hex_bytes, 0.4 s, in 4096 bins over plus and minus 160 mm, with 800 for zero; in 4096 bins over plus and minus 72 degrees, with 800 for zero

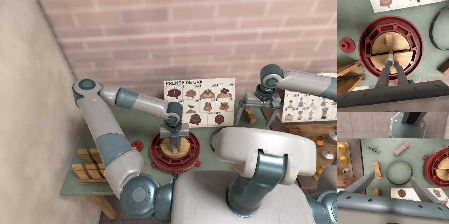R 357 675 574, 0 100 0, -99 0 12, 128. L -2 801 526, 0 100 0, 100 0 1, 21. Base. Camera 925, -3 71 70, 100 5 0

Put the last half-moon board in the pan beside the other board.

8008008008008008000008047F5881800800800FF6800800800
